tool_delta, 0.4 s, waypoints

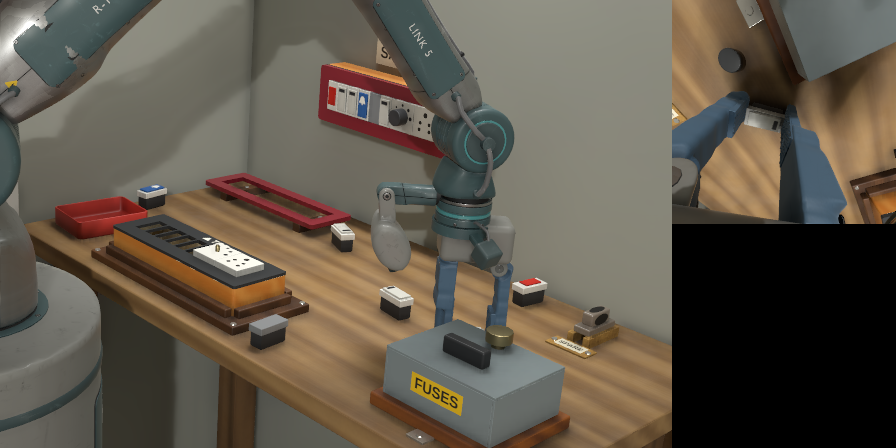R 172 555 1215, 0 100 0, -100 0 -2, 44. Camera 581, 2 33 94, 100 -7 0

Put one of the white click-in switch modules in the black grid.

R498502484500500502490
